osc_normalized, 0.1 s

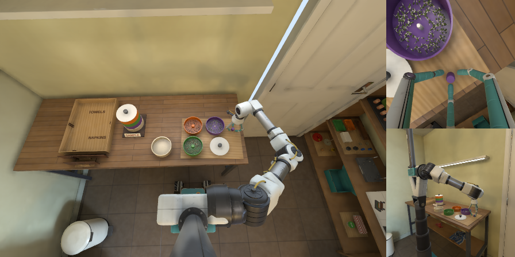R 545 -320 29, 0 0 -100, 37 -93 0, 40, tips 0 -26 200, 23 13 200, -23 13 200. Base. Camera 36 -11 1167, 41 0 -91, -1 -100 -1

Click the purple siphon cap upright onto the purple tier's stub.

[0.000, 0.000, 0.000, 0.000, 0.000, 0.000, 0.77, 0.000, 0.000, 0.000, 0.000, -0.002, -0.006, 0.003, -0.002, -0.006, 0.000, 0.000, 0.000]
